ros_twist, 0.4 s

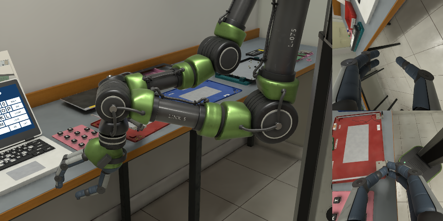R 464 -69 67, -38 -56 -73, -84 54 2, 0, tips 0 -6 144, 12 6 146, -12 7 146. L 541 329 88, 69 14 -71, -69 -14 -71, 36, tips 0 27 145, 12 -26 146, -12 -26 146. Base. Camera 224 1068 605, 12 -91 -39, -99 -13 -1

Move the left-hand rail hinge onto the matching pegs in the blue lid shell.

right_twist: {linear: {x: -0.008, y: -0.013, z: 0.004}, angular: {x: 0.00, y: 0.00, z: 0.00}}
right_gripper: {position: 0.000}
right_thumb: {thumb_x: 0.000, thumb_y: 0.000, thumb_z: 0.000}
right_index: {index_x: 0.000, index_y: 0.000, index_z: 0.000}
right_middle: {middle_x: 0.000, middle_y: 0.000, middle_z: 0.000}
left_twist: {linear: {x: 0.000, y: 0.001, z: 0.000}, angular: {x: 0.00, y: 0.00, z: 0.00}}
left_gripper: {position: 0.036}
left_thumb: {thumb_x: 0.000, thumb_y: 0.000, thumb_z: 0.000}
left_index: {index_x: 0.000, index_y: 0.000, index_z: 0.000}
left_middle: {middle_x: 0.000, middle_y: 0.000, middle_z: 0.000}
cmd_vel: {linear: {x: 0.000, y: 0.000}, angular: {z: 0.000}}
